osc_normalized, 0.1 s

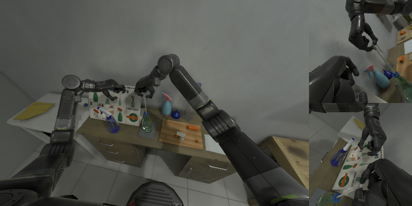R 488 116 324, 1 3 -100, 19 98 3, 6, tips 19 31 107, 18 60 108, 6 44 65, -10 42 59, -22 41 53. L 502 256 305, 24 -47 -85, -34 78 -53, 23, tips 16 -20 106, 17 -74 107, 6 -44 74, -10 -40 66, -21 -39 59. Base. Head 7 44. Camera 80 13 689, 71 9 -70, 12 -99 0

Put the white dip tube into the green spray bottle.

[0.007, -0.005, -0.110, -0.003, 0.014, 0.000, 0.94, 0.000, 0.000, 0.000, 0.000, 0.000, 0.000, 0.000, 0.000, 0.000, 0.000, 0.000, 0.000, 0.000, 0.000, 0.000, 0.000, 0.000, 0.000, 0.000, 0.000, 0.000, 0.52, 0.000, 0.000, 0.000, 0.000, 0.000, 0.000, 0.000, 0.000, 0.000, 0.000, 0.000, 0.000, 0.000, 0.000, 0.000, 0.000, 0.000, 0.000, 0.000, 0.000]
